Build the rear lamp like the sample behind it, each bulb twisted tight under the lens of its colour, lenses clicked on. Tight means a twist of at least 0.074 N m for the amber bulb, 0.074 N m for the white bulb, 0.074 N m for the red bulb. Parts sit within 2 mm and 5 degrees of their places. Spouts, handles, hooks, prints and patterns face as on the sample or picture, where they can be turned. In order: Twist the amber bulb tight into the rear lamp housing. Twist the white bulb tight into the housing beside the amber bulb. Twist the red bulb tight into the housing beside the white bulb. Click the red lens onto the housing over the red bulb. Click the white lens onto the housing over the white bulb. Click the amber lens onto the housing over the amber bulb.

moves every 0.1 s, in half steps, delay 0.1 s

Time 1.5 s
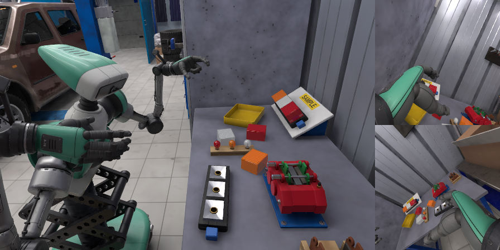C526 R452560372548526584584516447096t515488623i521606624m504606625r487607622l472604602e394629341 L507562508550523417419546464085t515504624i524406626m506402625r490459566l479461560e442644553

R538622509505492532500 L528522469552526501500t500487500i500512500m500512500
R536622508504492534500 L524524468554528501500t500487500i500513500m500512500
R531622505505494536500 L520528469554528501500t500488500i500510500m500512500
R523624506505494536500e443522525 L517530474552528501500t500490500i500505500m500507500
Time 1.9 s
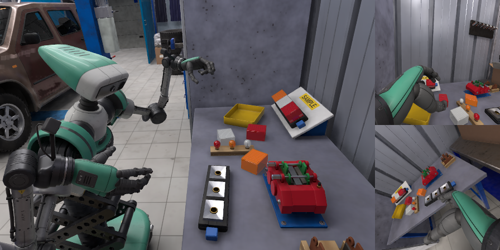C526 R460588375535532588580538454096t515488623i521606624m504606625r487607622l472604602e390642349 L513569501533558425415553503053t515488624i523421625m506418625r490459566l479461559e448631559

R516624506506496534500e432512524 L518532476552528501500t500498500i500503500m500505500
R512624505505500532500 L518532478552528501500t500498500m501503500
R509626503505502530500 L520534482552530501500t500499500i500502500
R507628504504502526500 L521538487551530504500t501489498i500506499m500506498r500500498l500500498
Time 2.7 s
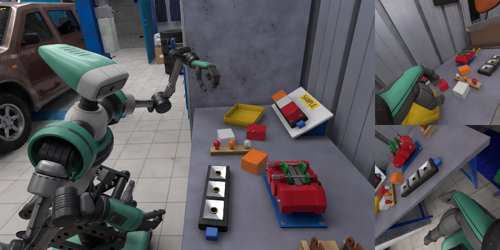C526 R464618377523535591568561460096t515488623i521606624m504606625r487607622l472604602e377647356 L517578496516586452421540546030t515475624i523431625m506430625r490460565l478461559e455617558

Lr500500497
Lt499515503i501492501m500493502r500500502l500500502 E497501
Li501490502r500499503l500501503 E482509
Lt499518504 E455523
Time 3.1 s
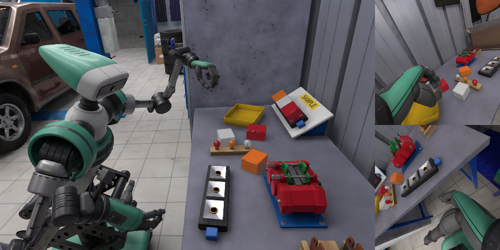C526 R464618377523535591568561459096t515488623i521606624m504606625r487607622l472604602e377647356 L517578496516586452421541545006t516459619i523438623m506437622r490460562l479460556e455618558

Lr500500502 E421541
Lm500499500 E389557
E366569
E355574
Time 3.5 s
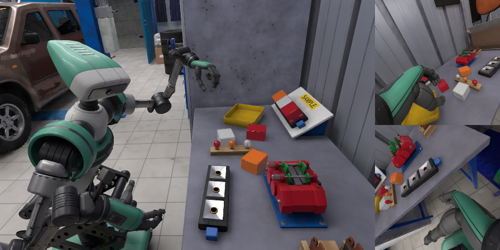C526 R464618377523535591568561459096t515488623i521606624m504606625r487607622l472604602e377647356 L517578496516586451421541545035t515478624i524428625m506428625r490460566l479461559e455618558

E357574
E371566
E397553
E432535
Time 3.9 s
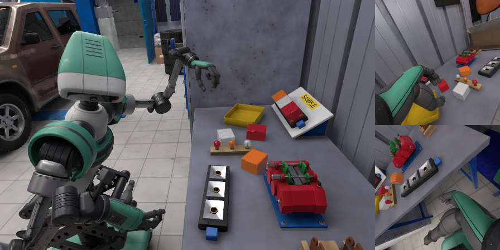C526 R464618377523535591568561459096t515488623i521606624m504606625r487607622l472604602e377647356 L517578496516586451421541545036t515479624i524428625m506428625r490460566l479461559e455618558

hold
hold
hold
hold
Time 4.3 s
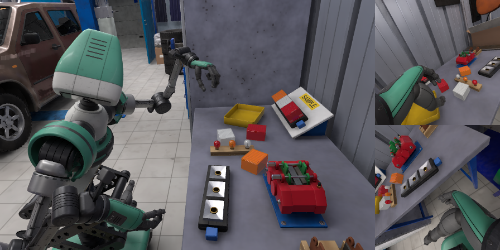C526 R464618377523535591568561459096t515488623i521606624m504606625r487607622l472604602e377647356 L517578496516586451421541545036t515479624i524428625m506428625r490460566l479461559e455618558

hold
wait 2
E509502
E532505
E565510
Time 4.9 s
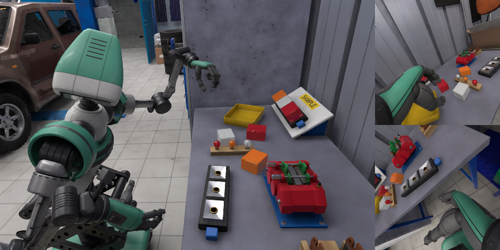C526 R464618377523535591568561459096t515488623i521606624m504606625r487607622l472604602e377647356 L517578496516586451421541545036t515479624i524428625m506428625r490460566l479461559e455618558

E598515
E624519
E638521
E637521
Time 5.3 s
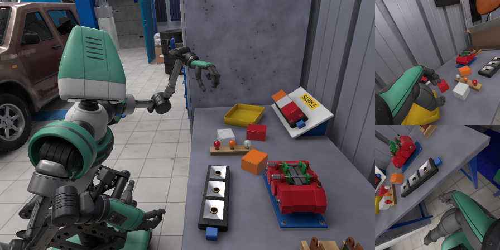C526 R464618377523535591568561459096t515488623i521606624m504606625r487607622l472604602e377647356 L517578496516586451421541545036t515479624i524428625m506428625r490460566l479461559e455618558

E621518
E593514
E557509
hold
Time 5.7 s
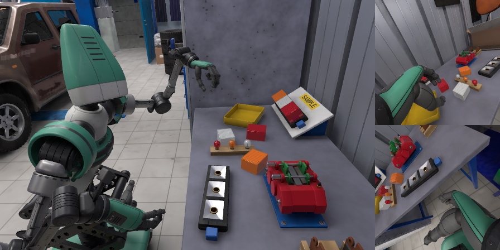C526 R464618377523535591568561459096t515488623i521606624m504606625r487607622l472604602e377647356 L517578496516586451421541545036t515479624i524428625m506428625r490460566l479461559e455618558

hold
hold
hold
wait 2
R504484500501498497500 L493504499504500500500
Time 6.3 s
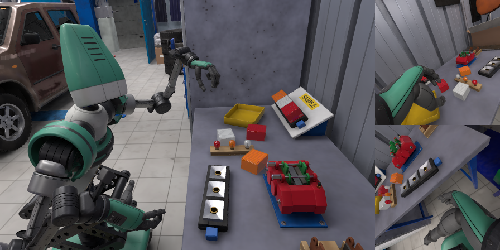C526 R464618377523535591568561459096t515488623i521606624m504606625r487607622l472604602e377647356 L517578496516586451421541545036t515479624i524428625m506428625r490460566l479461559e455618558

R512466503505498496500 L487510501510502502500
R525442507509496496500 L484520503518506505500
R534426509511494495500 L483528505525510507500
R541412513513494494500 L479534507529510507500
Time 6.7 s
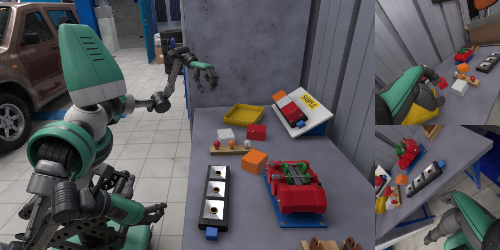C526 R466612377522531592570561463096t515488623i521606624m504606625r487607622l472604602e381644352 L515580496514589458421536549036t515479624i524428625m506428625r490460566l479461559e455617559

R543406514517494493500 L475536507531510506500
R541408513516494491500 L473536507532510508500
R535418511514494492500 L475538507530510509500
R527436508511496495500 L476536504529510507500e498484510
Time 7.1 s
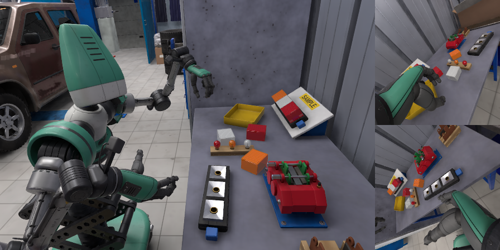C526 R475592380518521596574561473096t515488623i521606624m504606625r487607622l472604602e391631342 L510588498507597478423519561036t515479624i524428625m506428625r490460566l479461559e455614560

R518456505507498497500 L478532505527510508500e494476516
R508478503 L483524505522508506500e492476517
L488516503514504503500e494484511
R500500500502500499500 L494510501507502501500e496492506
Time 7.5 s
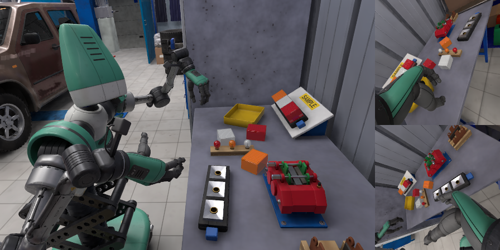C526 R480582382517515597577560478096t515488623i521606624m504606625r487607622l472604602e395623338 L505595500501600497427503569036t515479624i524428625m506428625r490460566l479461559e454610563

hold
hold
hold
L500498500
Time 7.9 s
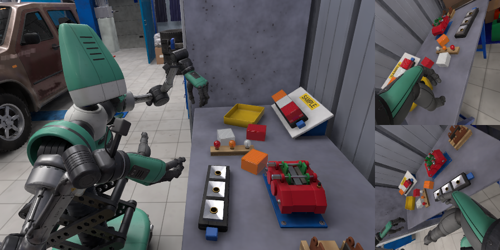C526 R480582382517514598577560478096t515488623i521606624m504606625r487607622l472604602e395623339 L504597500500600500428500569036t515479624i524428625m506428625r490460566l479461559e453609564

R497492499 L498490501
R496480500e501486502 L496478500e497484497
R496468500499500498500e499472503 L496468500e491470495
R494458501e495460504 L496456500499500498500e485458496
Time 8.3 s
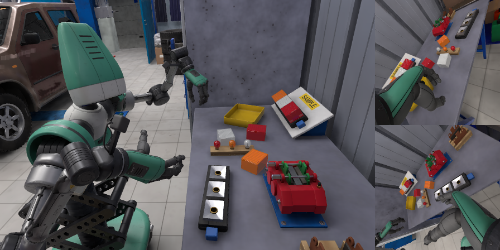C526 R480579382517514598577560478096t515488623i521606624m504606625r487607622l472604602e395622339 L504593500500600500428500569036t515479624i524428625m506428625r490460566l479461559e453608563

R496454500e495452502 L496454500e486454493
R497446499e494444501 L498446501e487448490
R500450500500500500500e492444501 L500450500e487448490
R500452500e490446502 L500452500e484448494
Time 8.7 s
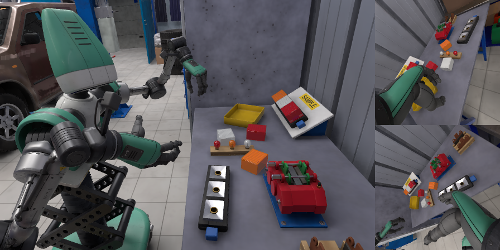C526 R479570382516514598577559478096t515488623i521606624m504606625r487607622l472604602e394612339 L503584500501600499428501569036t515479624i524428625m506428625r490460566l479461559e451597562

R500456500e490448502 L500458500e483450497
R500458500e490450502 L500458500e485452496
R500458500e492450501 L500458500e487454495
R502460499e492452501 L500460500e485454496
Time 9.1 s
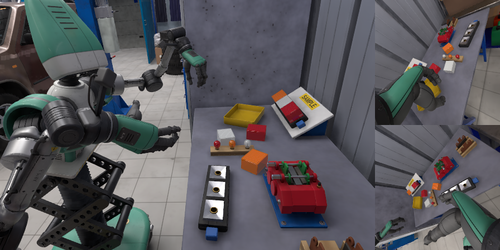C526 R479559382516514598578559478096t515488623i521606624m504606625r487607622l472604602e392600339 L503573500501600499428501569036t515479624i524428625m506428625r490460566l479461559e447586560

R500460500e492452501 L500460500e485454496
R500460500e490454502 L500460500e487454495
R500460500e492452501 L500460500e487456495
R502458499e494452501 L500460500e489454494
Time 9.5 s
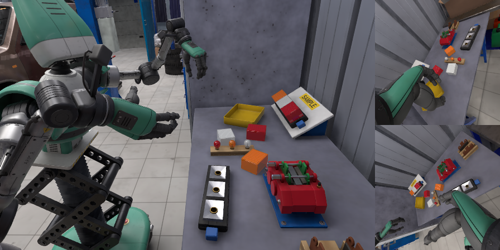C526 R479551382516514598578559478096t515488623i521606624m504606625r487607622l472604602e390589340 L504565500501600499428501569036t515479624i524428625m506428625r490460566l479461559e445576559

R502458499e494452501 L500460500e490456493
R500462500e494456501 L500464500e489458494
R500462500e495458502 L500462500e489458494
R500460500e495454503 L500460500e490456493
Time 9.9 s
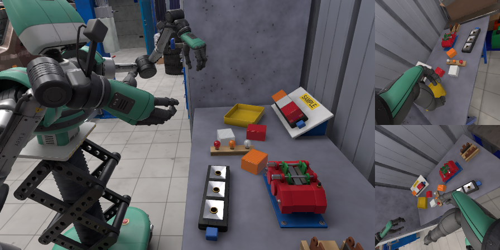C526 R479541382516514598577559478096t515488623i521606624m504606625r487607622l472604602e389579340 L504556500501600499428501569036t515479624i524428625m506428625r490460566l479461559e442567558

R502458499e496452502 L502458499e492454493
R502458499e496454502 L503460501e492454493
R502460499e496456502 L501462502e492458493
R500464500501502502500e497458503 L500464500e492460493
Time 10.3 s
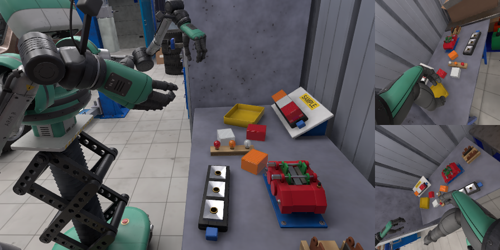C526 R479532381516514598578559478096t515488623i521606624m504606625r487607622l472604602e388569340 L504547500501600499428501569036t515479624i524428625m506428625r490460566l479461559e440557557

R500470500e496464506 L502470499501500502500e492462493
R502480499e498474505 L502480499e493472494
Re502488504 Le496490495
hold
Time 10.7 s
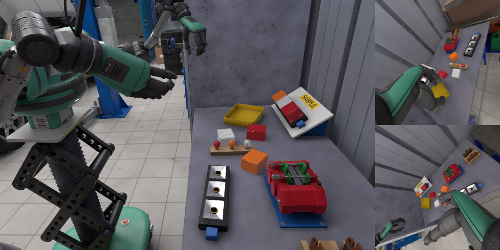C526 R479527381517514598577560478096t515488623i521606624m504606625r487607622l472604602e387562341 L504541500500600500428500569036t515479624i524428625m506428625r490460566l479461559e439549555

hold
hold
hold
hold
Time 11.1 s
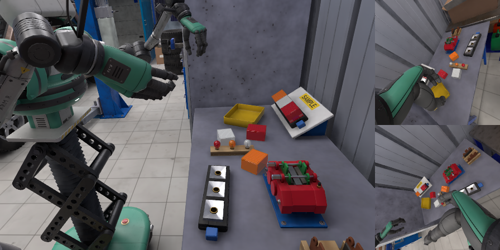C526 R480528381517514598577560478096t515488623i521606624m504606625r487607622l472604602e387562341 L505542500500600500428500569036t515479624i524428625m506428625r490460566l479461559e439550555

B502499498
R500498500 B508497492
B515495482
B523492473
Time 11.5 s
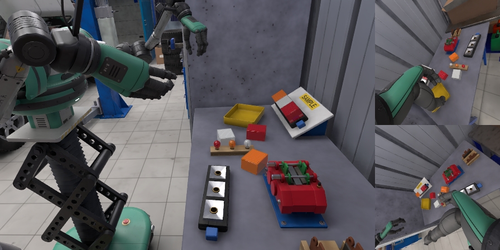C526 R479527379519514597577560477096t515488623i521606624m504606625r487607622l472604602e388562341 L506541498500600499429501570036t515479624i524428625m506428625r490460566l479461559e441549554

B529489466
B533487461
B536486458
B537486456
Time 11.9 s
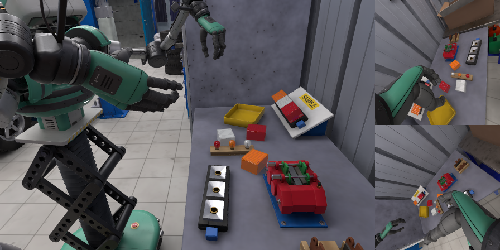C526 R484527362529514595574560469096t515488623i521606624m504606625r487607622l472604602e387562334 L523542477500600500437500578036t515479624i524428625m506428625r490460566l479461559e460549541

B536486456
B534486459
B531488464
B526491470
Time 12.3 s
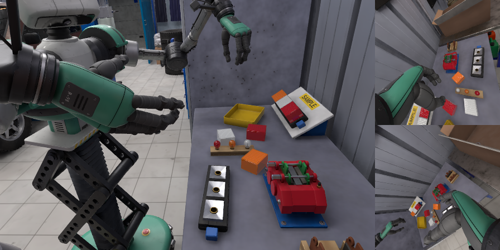C526 R485527344539514591570560461096t515488623i521606624m504606625r487607622l472604602e386562326 L536542454500600500446500584036t515479624i524428625m506428625r490460566l479461559e485549522

B519493477
B511496486
hold
hold
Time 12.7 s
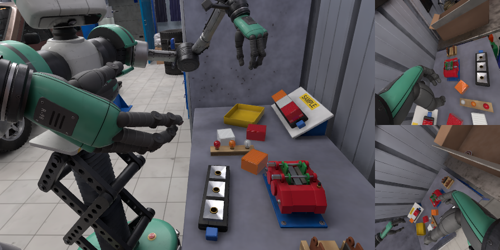C526 R485528331545514588567560456096t515488623i521606624m504606625r487607622l472604602e384562322 L544542437500600500452500588036t515479624i524428625m506428625r490460566l479461559e497549510

hold
hold
hold
hold
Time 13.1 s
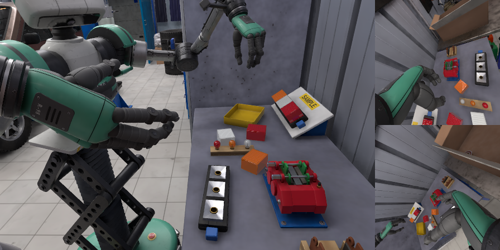C526 R484527332545514588567560456096t515488623i521606624m504606625r487607622l472604602e384562322 L543541439500600500452500588036t515479624i524428625m506428625r490460566l479461559e497549510

hold
hold
L496524501501500499500
L492556500
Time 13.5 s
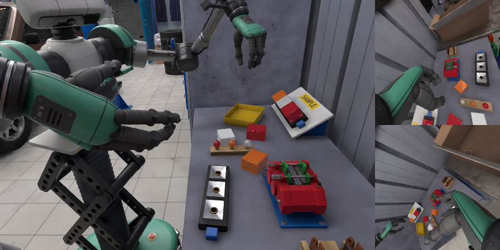C526 R484527332545514588567560456096t515488623i521606624m504606625r487607622l472604602e384562322 L543542438500600500452500588036t515479624i524428625m506428625r490460566l479461559e497549510

L487592498504500499500
L482614501504500499500
L478626506503502497500
L475624512500504500500
